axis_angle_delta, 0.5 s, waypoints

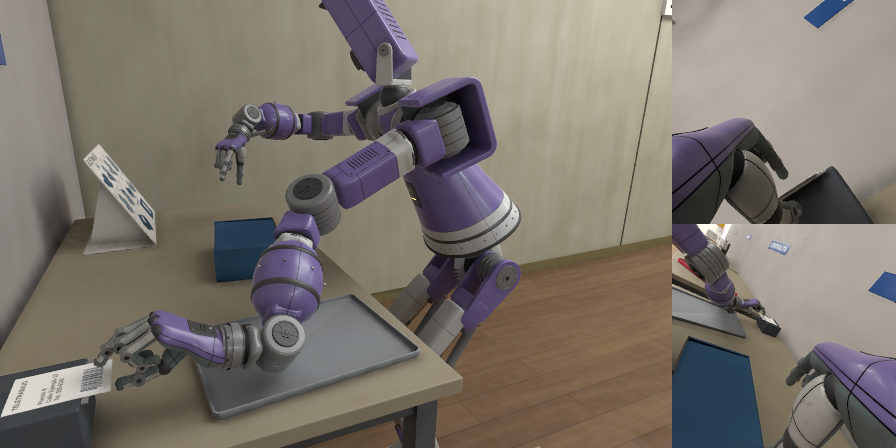R 493 -221 1000, 15 26 -96, 47 83 30, 58, tips 15 -3 125, 15 97 125, 6 44 74, -10 40 66. L 685 473 879, 89 13 -43, -43 -7 -90, 16, tips 15 -25 124, 15 -68 125, 6 -43 74, -10 -40 66. Base. Camera 533 1046 1230, -25 -93 -29, -96 26 -1

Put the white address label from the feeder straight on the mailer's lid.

right position: 0.0 0.0 0.0; gripper: 5.8; thumb: 0.0 0.0 0.0; index: 0.1 0.0 0.0; middle: 0.0 0.0 0.0; ring: 0.0 0.0 0.0
left position: 0.4 0.1 -0.1; rotation: 0.29 0.83 0.48 0.1; gripper: 0.9; thumb: 0.0 -0.5 0.0; index: -0.1 0.3 0.0; middle: 0.0 0.0 0.0; ring: 0.0 0.0 -0.1
base: 0.0 0.0 0.0
